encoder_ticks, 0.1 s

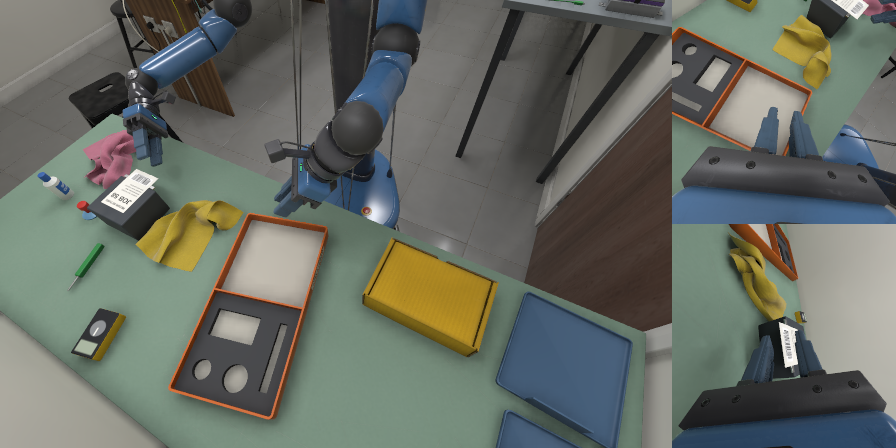R joints 30 3 75 76 -68 8, 555 -256 96, 73 62 -30, 38 0 93, 32. L joints 10 12 95 37 -90 116, 572 165 160, 32 -56 -77, -87 -50 0, 20. Torso joints 759. Base. Camera 829 440 650, -45 -28 -85, -45 89 -6
2386,2084,2904,2912,1275,2141,32,2160,2183,3128,2470,1020,3367,20,759,0,0,2048

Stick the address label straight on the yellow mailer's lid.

2369,2123,2821,2950,1277,2085,32,2161,2183,3128,2470,1020,3366,20,759,0,0,2048
